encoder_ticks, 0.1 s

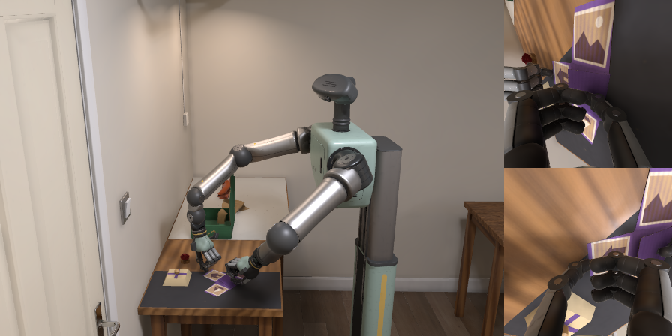R joints 78 13 -109 58 -65 13 0, 570 -90 18, -15 14 -98, -72 66 21, 0, tips 0 -2 146, 23 11 108, 0 12 109, -23 11 108. L joints 65 36 -123 111 5 -41 80, 462 9 18, 51 -47 -72, -53 49 -69, 0, tips 0 -3 144, 23 -11 108, 0 -11 108, -23 -11 108. Torso joints 833. Base. Camera 568 1810 1073, -9 -95 -31, -99 10 0
2931,2197,806,2708,1309,2193,2047,0,0,-2,146,23,11,108,0,12,109,-23,11,108,2792,2452,653,3311,2110,1577,2960,0,0,-3,144,23,-11,108,0,-11,108,-23,-11,108,833,0,0,2048

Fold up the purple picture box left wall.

2933,2203,814,2736,1304,2182,2064,0,0,-4,147,23,11,109,0,12,109,-23,11,109,2788,2450,651,3305,2114,1580,2958,0,0,5,147,23,-11,109,0,-12,108,-23,-11,109,832,0,0,2048
